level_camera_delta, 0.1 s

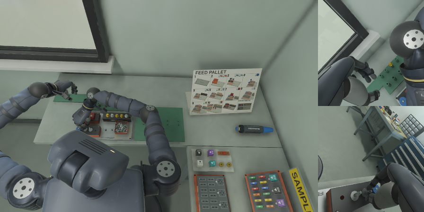R -376 987 488, -9 99 -6, -66 -10 -74, 0, tips 16 38 124, 16 55 125, 7 45 63, -10 43 56, -22 42 51. L -424 834 598, 2 100 8, -26 8 -96, 24, tips 16 -27 125, 24 -66 125, 6 -66 126, -10 -40 66, -21 -39 60. Camera 1062, 4 84 55, 100 -5 0

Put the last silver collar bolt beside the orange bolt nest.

R499500499506500495500t502510497i502490497m500500500r500500500l500500500 L500500500500500500501t500501500i500500500l499500499
